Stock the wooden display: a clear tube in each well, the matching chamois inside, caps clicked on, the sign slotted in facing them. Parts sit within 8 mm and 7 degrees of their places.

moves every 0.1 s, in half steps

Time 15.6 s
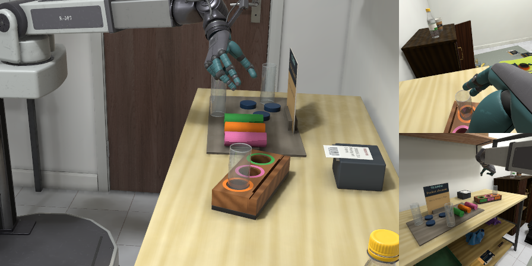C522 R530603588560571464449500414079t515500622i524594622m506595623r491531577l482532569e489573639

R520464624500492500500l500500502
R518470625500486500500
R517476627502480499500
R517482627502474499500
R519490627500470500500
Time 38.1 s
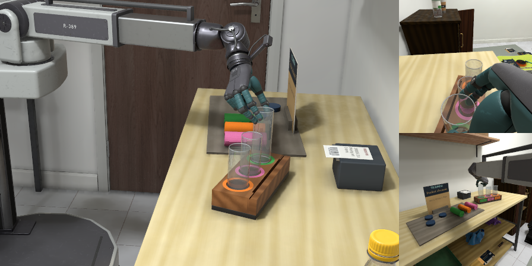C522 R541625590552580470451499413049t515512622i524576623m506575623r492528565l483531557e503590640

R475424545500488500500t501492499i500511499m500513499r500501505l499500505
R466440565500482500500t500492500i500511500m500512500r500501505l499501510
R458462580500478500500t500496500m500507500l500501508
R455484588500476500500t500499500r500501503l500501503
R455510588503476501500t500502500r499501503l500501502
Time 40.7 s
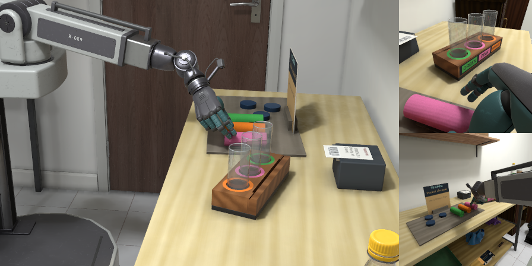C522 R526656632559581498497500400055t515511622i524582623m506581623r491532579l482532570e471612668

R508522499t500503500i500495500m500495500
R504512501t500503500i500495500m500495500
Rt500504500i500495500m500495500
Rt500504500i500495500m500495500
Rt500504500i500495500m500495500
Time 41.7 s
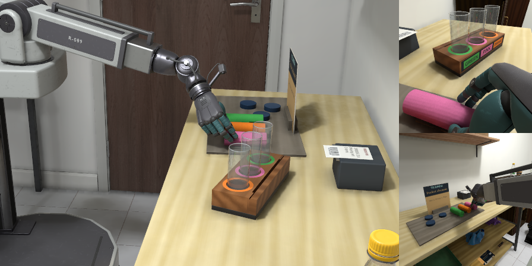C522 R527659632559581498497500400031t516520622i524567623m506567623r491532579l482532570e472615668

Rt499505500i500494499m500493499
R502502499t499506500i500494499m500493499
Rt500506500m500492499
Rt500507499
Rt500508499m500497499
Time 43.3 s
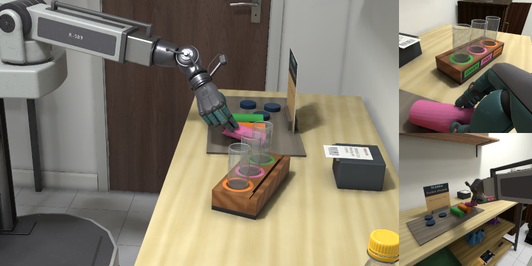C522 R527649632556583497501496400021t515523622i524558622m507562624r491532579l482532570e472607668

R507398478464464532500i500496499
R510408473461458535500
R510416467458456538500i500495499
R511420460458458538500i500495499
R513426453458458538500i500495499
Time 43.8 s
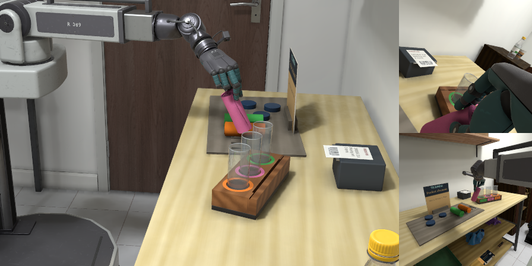C522 R528625624531593482542470414018t515524622i524552620m507561624r491532579l482532570e474587662

R513430447458456538500t500506499i499499500m499496499
R512436438456456539500t501511498i499498499m499494498r500499496l501500498
R513444436458456538500t501512498m499493498l501499496
R513450430458456538500i499498499m500494498r500499496
R512458426458456538500i499498499m500494498r500499496l501499496
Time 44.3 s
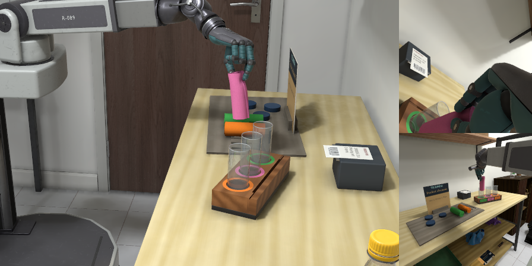C522 R531608606511589455582466453010t516529622i523549619m506560624r491531576l482531567e478575649

R513464423456456539500r500499496l501499496
R512472419456456539500m500494498r500499496
R511484418458456538500t499508498i500498500r500499496l501500496
R513492417459458535500r500499496
R512508419466466529500t499509498m500493498r500499496
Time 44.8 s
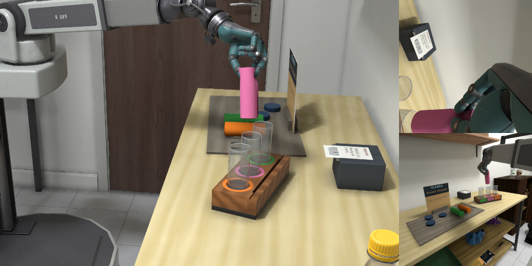C522 R534601584507568427599490500009t516530622i523548619m507559624r492529570l483531561e481570630

R510524426476476521500i500498499m499492497r500499496l500500498
R506532451486486514500t499509497i500497499r500500496
R503530478t499509497m499492497
R501518496498498501500t499509497
R502508499r500501497
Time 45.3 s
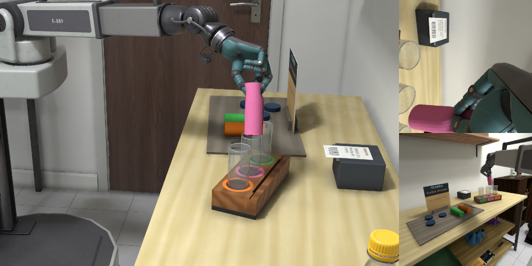C522 R535607573509560421599501512006t517531622i523546618m506558624r492529567l483531559e483576620

Rm500491497
Rt499509498
R501498502
hold
R500496500504500501500t499510497
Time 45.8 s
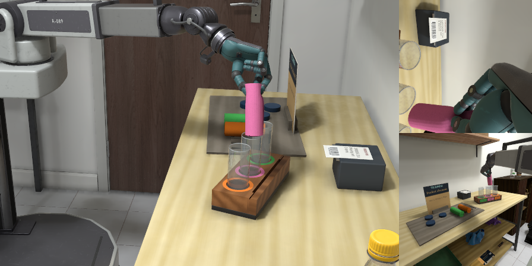C522 R535607573510560421599501512005t517531622i523545618m507558624r492530565l483531558e483576620

R502490499509500501500
R502486499517500500500
R501486497525500500500
R501486497531500498500
R499488498534500499500
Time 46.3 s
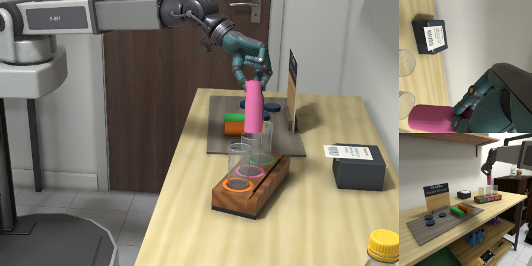C522 R536605573510573433599498512005t517532622i523545618m507558625r492530565l483531558e483569614

R499496496530500500500
R501500497525498500500
R501506497518500498500
R501508497513500500500
R502506499506500500500
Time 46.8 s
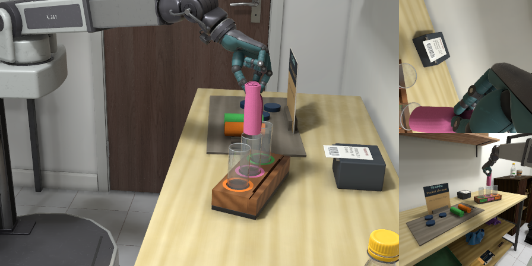C522 R535606572510586449599495512005t517532622i523545618m507558625r492530565l483531558e483566606

R503502501
hold
R501500502
hold
hold
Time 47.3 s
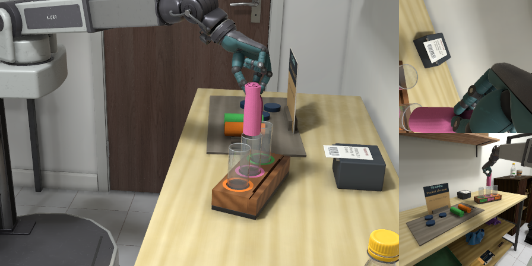C522 R535606572511586450599495512005t517532622i523545618m507558625r492530565l483531558e483566606

hold
R500502500504500499500
R498504501507500495500
R498506501509500495500
R498508501507500495500
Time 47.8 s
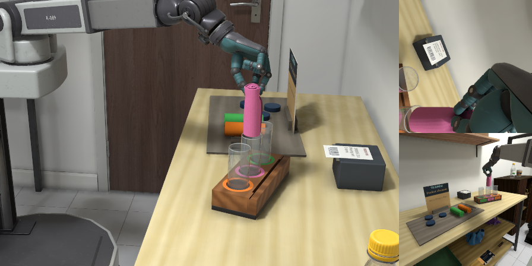C522 R535607573513588454599492512005t517532622i523545618m507558625r492530565l483531558e482567605

R502510499
R505512496
R505512496
R505514496
R502518499
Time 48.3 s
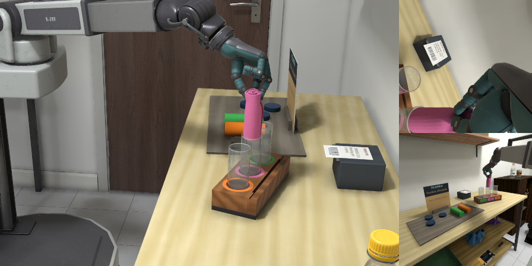C522 R536610572514588455599491511005t517532622i523545618m507558625r492530565l483531558e482570604

R501522502
R499516503
R501506502
hold
hold
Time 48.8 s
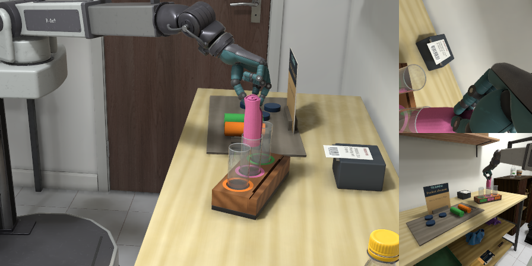C522 R535613572514588455599491511005t517532622i523545618m507558625r492530565l483531558e482572604

R503530501t499506498i500503501m499495497r499500500l501500502
R503562501t498494500i503518505m500509500r500500504l501501506
R501572502t498479501i502535506m500523500r500500505l500500508
R500560500t499476500i501533504m500526499r499502510l500501507
R500536500t500480499m499522498
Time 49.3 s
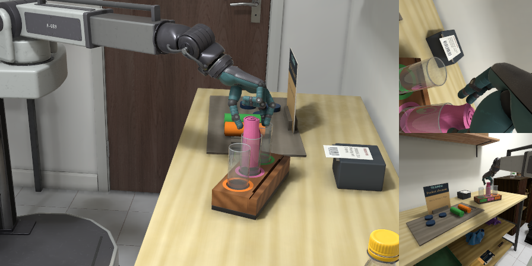C522 R535627572514588455599491511054t515512623i525579624m507582624r491530574l482531566e482583604

R498514501t500491499i498513499r500500504
R498498501m500504499r500500502l500501502
R498492501l500501504
R498480501
R498470501
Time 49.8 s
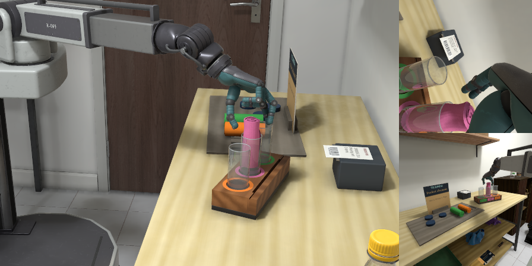C522 R534625572514588455599491511067t515507622i524588623m506589623r491531578l482532569e481583604

R498464501
R500462500
R503474501
hold
hold
hold
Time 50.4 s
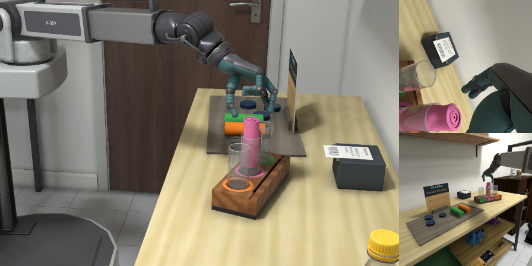C522 R534619572514588455599491511067t515507622i524588623m506589623r491531578l482532570e481577604

R485508495
R468516488
R454524482
R451532481
R468538488
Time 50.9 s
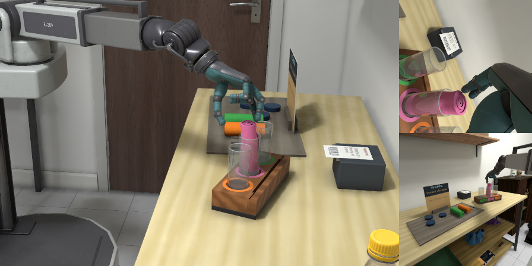C522 R526624569514588455599490511067t515507622i524588623m506589623r491531578l482532570e473582602

R488538496
R497534499
R502528499
R503516501
hold
